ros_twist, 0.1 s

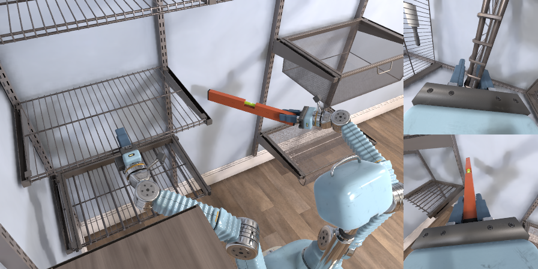R 494 -184 861, 80 56 -23, 57 -82 0, 26. L 517 485 1009, 96 1 27, 27 0 -96, 29. Camera -242 583 1685, 65 -33 -68, -46 -89 0

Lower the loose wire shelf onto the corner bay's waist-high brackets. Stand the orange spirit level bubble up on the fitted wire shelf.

right_twist: {linear: {x: 0.000, y: 0.000, z: 0.000}, angular: {x: 0.00, y: 0.00, z: 0.00}}
right_gripper: {position: 0.000}
left_twist: {linear: {x: 0.007, y: -0.001, z: -0.005}, angular: {x: 0.02, y: 0.03, z: -0.03}}
left_gripper: {position: 0.001}
